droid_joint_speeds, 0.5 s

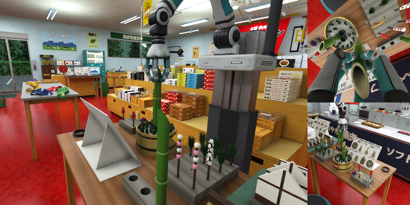R joints 3 25 114 1 42 -8, 536 -25 1130, -1 1 -100, 100 7 -1, 25, tips 0 -19 146, 19 -6 146, 12 17 146, -13 17 146, -20 -6 145. Torso joints 887. Base. Camera 1012 577 1190, -59 -78 -22, -80 60 2

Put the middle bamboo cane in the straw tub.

[0.34, -0.27, 0.42, -0.01, -0.17, -0.36, 0.94, 0.000, 0.000, 0.000, 0.000, 0.000, 0.000, 0.000, 0.000, 0.000, 0.000, 0.000, 0.000, 0.000, 0.000, 0.000, 0.000, 0.000, 0.000, 0.000]
